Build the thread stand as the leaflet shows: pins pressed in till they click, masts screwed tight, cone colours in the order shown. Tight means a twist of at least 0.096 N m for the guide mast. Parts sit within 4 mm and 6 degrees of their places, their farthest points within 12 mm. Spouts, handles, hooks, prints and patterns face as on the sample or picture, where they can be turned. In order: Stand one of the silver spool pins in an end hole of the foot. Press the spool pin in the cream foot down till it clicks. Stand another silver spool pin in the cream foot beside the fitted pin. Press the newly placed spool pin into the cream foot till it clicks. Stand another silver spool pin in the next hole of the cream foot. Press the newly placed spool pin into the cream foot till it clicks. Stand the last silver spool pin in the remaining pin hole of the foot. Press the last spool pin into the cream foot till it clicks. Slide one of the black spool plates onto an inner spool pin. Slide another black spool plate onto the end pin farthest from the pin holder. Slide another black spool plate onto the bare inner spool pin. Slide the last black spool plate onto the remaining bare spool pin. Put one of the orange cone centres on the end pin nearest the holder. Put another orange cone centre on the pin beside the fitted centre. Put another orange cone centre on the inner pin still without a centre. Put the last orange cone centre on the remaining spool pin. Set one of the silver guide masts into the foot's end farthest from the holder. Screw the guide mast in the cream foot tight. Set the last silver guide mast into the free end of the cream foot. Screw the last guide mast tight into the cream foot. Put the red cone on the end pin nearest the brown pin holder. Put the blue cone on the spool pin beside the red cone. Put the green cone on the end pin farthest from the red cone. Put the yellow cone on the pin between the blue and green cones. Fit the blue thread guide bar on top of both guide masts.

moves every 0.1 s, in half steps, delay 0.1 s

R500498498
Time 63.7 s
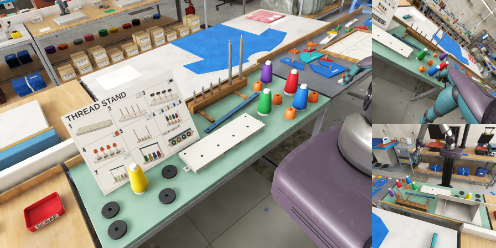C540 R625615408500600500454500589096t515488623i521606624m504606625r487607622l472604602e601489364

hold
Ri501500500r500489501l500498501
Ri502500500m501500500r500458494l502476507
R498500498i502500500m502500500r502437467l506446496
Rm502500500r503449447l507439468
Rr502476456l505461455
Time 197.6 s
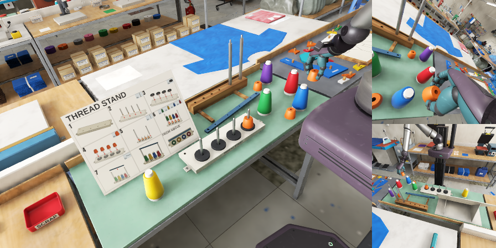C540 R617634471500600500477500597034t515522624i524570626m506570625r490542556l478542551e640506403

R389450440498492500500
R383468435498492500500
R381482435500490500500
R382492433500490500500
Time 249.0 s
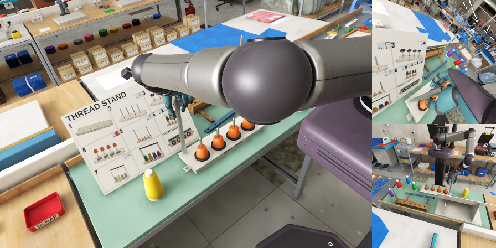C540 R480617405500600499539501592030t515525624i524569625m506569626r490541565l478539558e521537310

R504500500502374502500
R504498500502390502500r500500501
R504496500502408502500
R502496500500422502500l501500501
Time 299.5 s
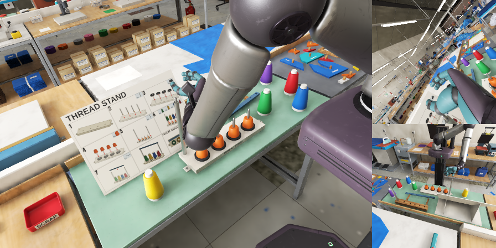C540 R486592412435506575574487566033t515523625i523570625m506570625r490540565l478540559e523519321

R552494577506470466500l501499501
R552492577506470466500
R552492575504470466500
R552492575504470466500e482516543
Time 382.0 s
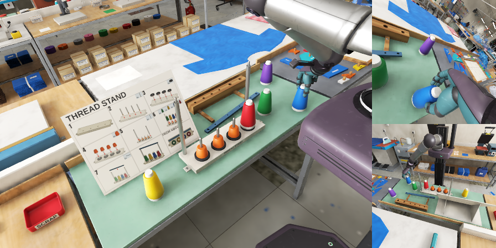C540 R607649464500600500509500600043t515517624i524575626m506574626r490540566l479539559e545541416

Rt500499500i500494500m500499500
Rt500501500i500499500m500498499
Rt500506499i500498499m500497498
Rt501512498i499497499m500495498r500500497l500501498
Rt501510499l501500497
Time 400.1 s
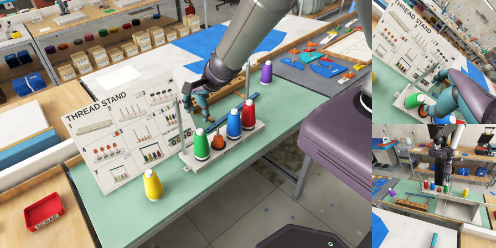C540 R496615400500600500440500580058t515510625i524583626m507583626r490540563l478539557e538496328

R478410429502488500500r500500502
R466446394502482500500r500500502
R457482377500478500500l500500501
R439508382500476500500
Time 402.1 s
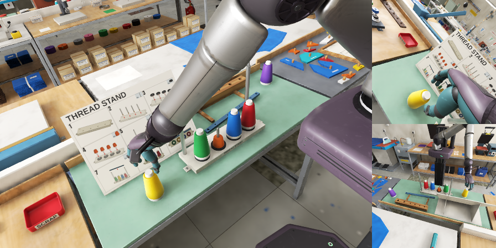C540 R455635366500600500416500554058t515510625i524583626m507583626r490540566l479539559e525514323

hold
R502516500
R502532500
R502554500
R502562500500500500500e478570465
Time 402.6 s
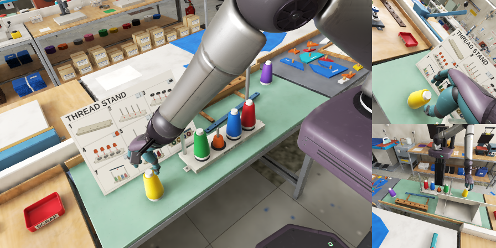C540 R455638366500600500416500554058t515510625i524583626m507583626r490540566l479539559e524517321

R504558498e482566469
R502544500e487552475
R502524498e493534486
R502510500500500500500e496516494
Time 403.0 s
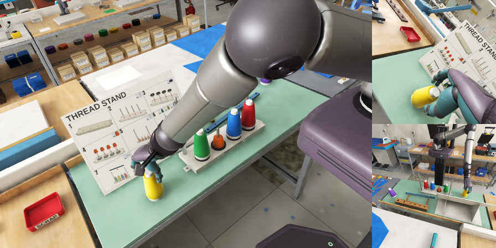C540 R455648366500600500416500554058t515510625i524583626m507583626r490540566l479539559e521527316

hold
hold
hold
Rt500505500i499495500m500495500
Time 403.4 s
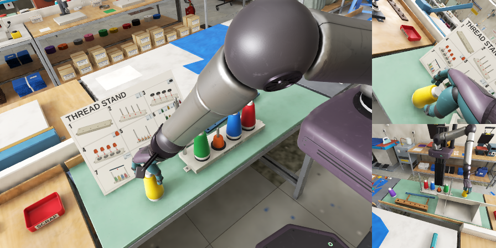C540 R455649366500600500416500554058t515510625i524583626m507583626r490540566l479539559e521529315

hold
Ri500495500m500495500
Rt500504500i500495500m500494500
Rt500504500i500494500m500494500
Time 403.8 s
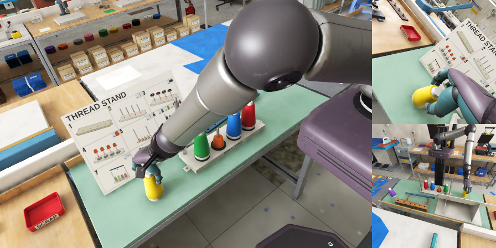C540 R455649366500600500416500554048t515515625i524578626m507578626r490540566l479539559e521529315

Rt500504500i500494500m500494500
Rt500504500i500494500m500499500
Rt500501500i500499500m500499500
Rt500505499i500498499m500497499r500500499
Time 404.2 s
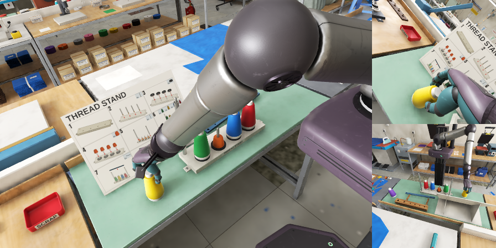C540 R455649366500600500416500554041t515517625i524572626m507574626r490540566l479539559e521529315

Rt501510498i499496499m500494498r500500497l500500498
R504498500t500508498m500495498l501500497
Rt500509499i499495499m500494499r500500497
Rr500500497l501501497
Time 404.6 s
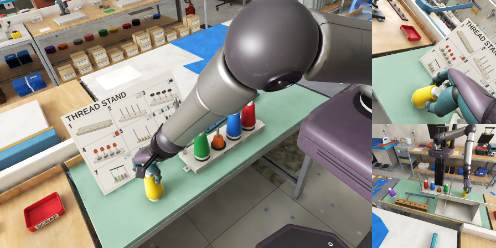C540 R455649366500600500416500554039t515518624i524572626m507573625r490540563l479539557e521529315

Rr500500497
Rr500500497l500500498
Rt501510498r500500497l500500498
R502496500t501511498i500495499l500500498
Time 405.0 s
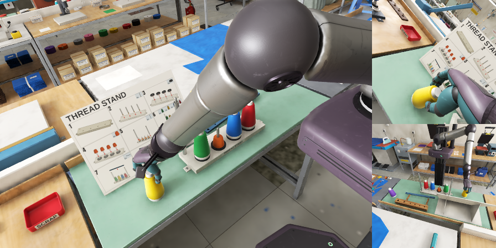C540 R455649366500600500416500554039t515518625i523572625m507572626r490540560l479540554e521529315

R502484500r500501498l500501498
R502466500
R502434500m499494498r500501499l500501499
R504408500r499501499l500501499
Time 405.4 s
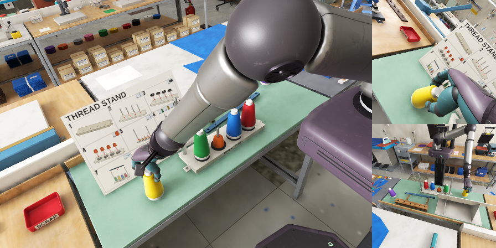C540 R455646366500600500416500554039t515519624i524572625m507572626r490541558l479541552e521527316

R508386500t501512498i499494499
R516376503m500494498r499501499l500501499
R536380508r500501499
R559390513e578392567
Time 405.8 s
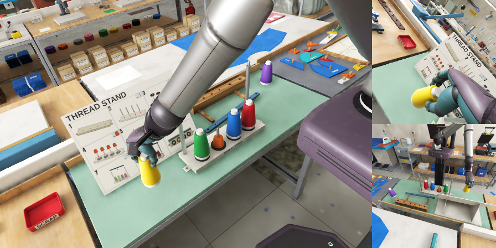C540 R456627366500600500416500554038t515519624i524571625m506572625r490542557l478542551e528508327

R587414519
R607438524
R620464531
R622478535
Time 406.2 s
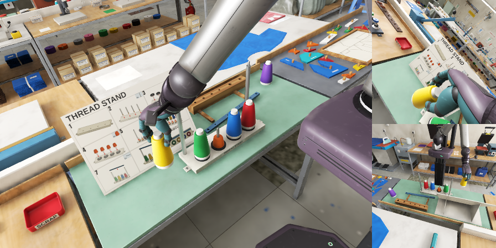C540 R470613370500600500416500554038t516519624i524571625m506572625r490542556l478542551e541492332

R620486547
R613486560e518500463
R604488578e504500494
R593488589e493498522
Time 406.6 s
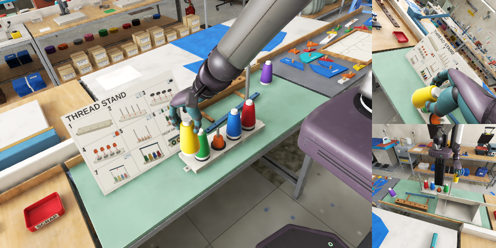C540 R491610379500600500416500554038t516519624i524571625m506572625r490542556l478542551e548491320

R580488601e481498545
R570488608e473500561
R564490614e466506570
R558498611500502500500e460516576
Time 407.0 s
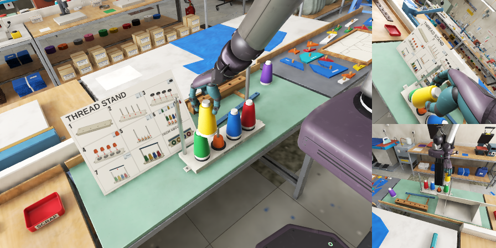C540 R504608396500600500416500554038t516519624i524571625m506572625r490542556l478542551e545490326

R547524593e440538567
R536550566e427560556
R520558535t500512498r500501500e432564536
R509548515e451552519
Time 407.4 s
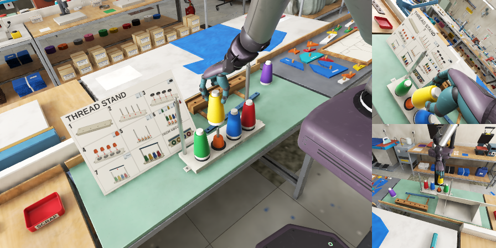C540 R512613411500600500416500554038t516519624i524571625m506572625r490542556l478542551e536496338

R504528502
hold
hold
hold
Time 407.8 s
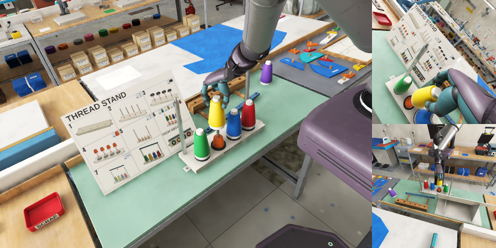C540 R512618413500600500416500554038t515519624i524571625m506572625r490543556l478542551e529503341

hold
R504508496
R506518496
R506528496
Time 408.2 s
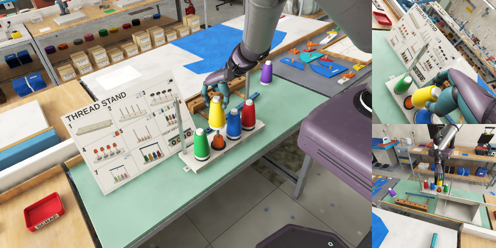C540 R512619412500600500416500554038t515519624i524571625m506572625r490543556l478542551e529503341

R504532498
R502540498
R502548498e466552504
R502562498e460568506
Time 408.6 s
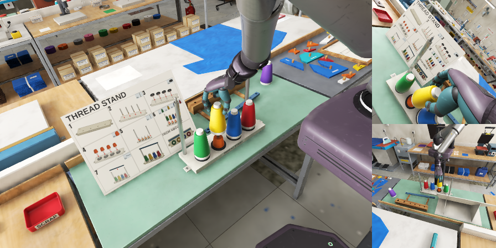C540 R512626412500600500416500554038t515519624i524571625m506572625r490543556l478542551e525508342

R502570500e458578508
R502566500
R504552500
R504538498
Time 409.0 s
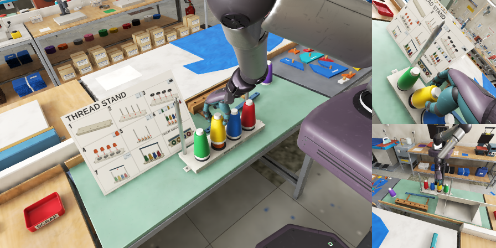C540 R512637412500600500416500554038t515519624i524571625m506572625r490543556l478542551e518521343

R504528498
hold
R502506498
hold
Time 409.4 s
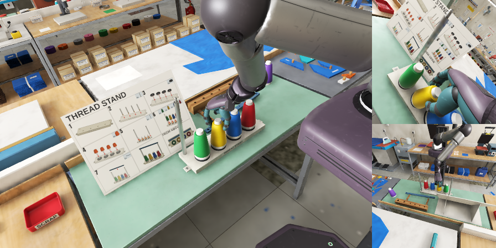C540 R512642412500600500416500554038t515519624i524571625m506572625r490543556l478542551e515526344

hold
Rt500509499i499495499m500496499
R502498500t500503500i500498500m500498500
R502496500t500499500i500501500m500501500
R502492500t500497500i500503500m500503500
R504478500t500495500i500505500m500505500
R504458500500498500500t500494500i500508500m500508500r500499502l500498504e517464491
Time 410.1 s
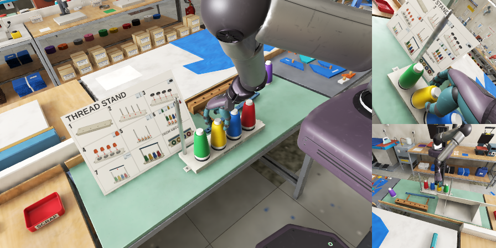C540 R512641412500600500416500554043t515516624i524574625m506574626r490543556l478542551e515526344

R504426502500494500500t500497500r500498506l500499503e533432492
R506406506500488500500m500503500r500499504l501498506e544412498
R509410517500476500500l500500503e543420520
R513434525500462500500r500500502l500500503e528450540
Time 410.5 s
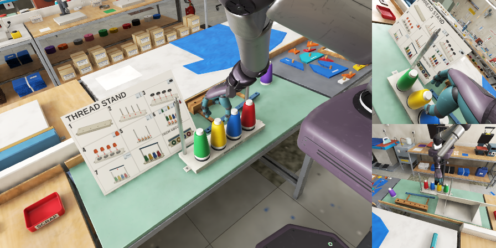C540 R513629413500600500414500551054t515512624i524581625m506581626r490541561l478540556e520516343

R514466529498454498500l500500502e511486557
R514488529498452498500r500500502e498508564
R514500529498452500500r500500502e492520566
R514504529498452500500r500500502l501500501
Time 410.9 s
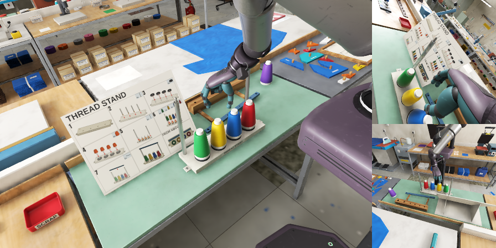C540 R515623418501600500403501526054t515512624i524581625m506581626r490541563l478540558e523511352

R514504529500452500500r500500502
R514504529500452500500
R514504529500452500500r500499501l500499501
R514504529498452500500r500499501
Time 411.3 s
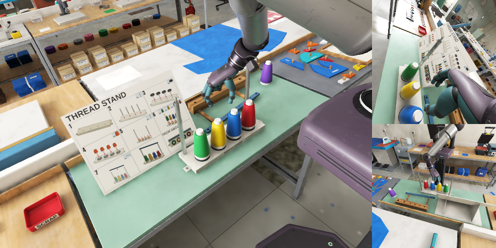C540 R517624423501600500400501497054t515512624i524581625m506581626r490541565l479540559e522515363

R514504531498452500500e497534554
R514504529498452500500
R514504529500452500500
R514504529500452500500
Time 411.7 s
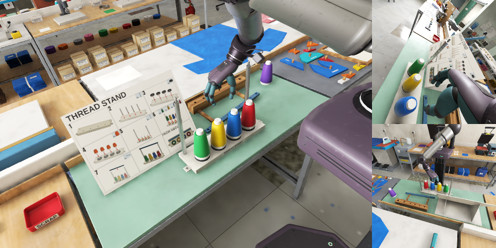C540 R519625428502600500405502468054t515512624i524581625m506581626r490540566l478539560e522520372

R514504529500452500500
R514504529498452498500
R514504531498452498500
R514504529498452500500
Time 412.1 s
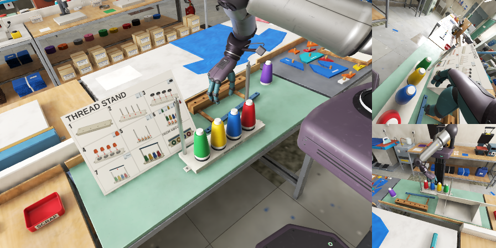C540 R521626433503600500419502442054t515512624i524581625m506581626r490540566l478539560e523525380

R514504529500454500500
R514504529500454500500
R512504529500452500500
R514504529500452500500
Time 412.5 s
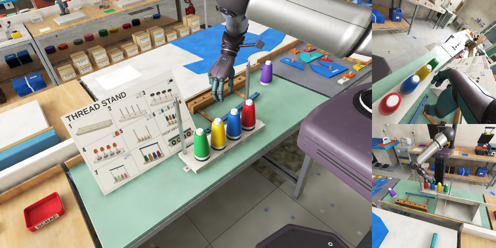C540 R523627439503600500438502421054t515512624i524581625m506581626r490540566l478539560e524530387

R514502529500452500500e502540528
R514504529500452498500e503538524
R514504529498452498500e505538524
R514504529498452498500
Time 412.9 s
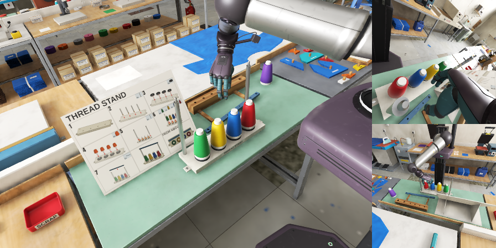C540 R525628444503600501464502407054t515512624i524581625m506581626r490540566l478539560e525536392

R514504529500452500500
R514504529500452500500
R514504529500452500500
R514504529500452500500
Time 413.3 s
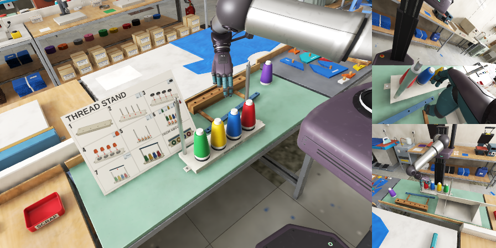C540 R527629449503600501493501400054t515512624i524581625m506581626r490540566l478539560e526541396

R514504529500452500500
R514504529500452498500
R514502529500452498500
R514504529500452498500
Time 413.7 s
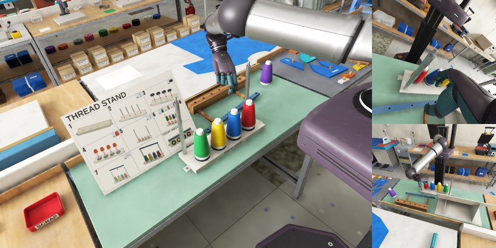C540 R529630454503600502522501402054t515512624i524581625m506581626r490540566l478539560e527546398

R514504529498454500500
R515512527498454500500
R515536527500454500500
R513564527500456500500
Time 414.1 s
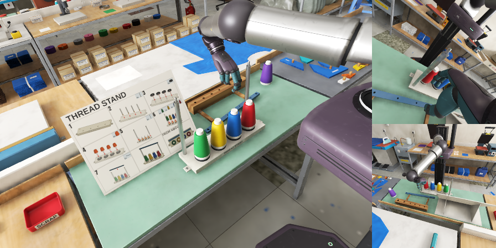C540 R531631460503600502548500413054t515512624i524581625m506581626r490540566l478539560e527550400

R511592521500466498500
R507602512500478500500
R506576504
R504538500
